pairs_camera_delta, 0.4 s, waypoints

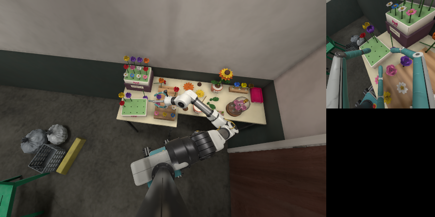R -78 -67 1058, -74 -7 67, 68 -15 72, 69, tips 0 -41 199, 36 21 199, -35 20 199. Base. Camera 1177, 0 -36 -93

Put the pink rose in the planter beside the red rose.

position x=+60 y=+15 z=+15 rotation rx=-23.3 ry=+10.0 rz=+11.1 grip=+1 thumb thumb_x=+0 thumb_y=-1 thumb_z=+0 index index_x=+0 index_y=+0 index_z=+0 middle middle_x=+0 middle_y=+0 middle_z=+0 | base forward=+0 left=+0 turn_left=+0.0
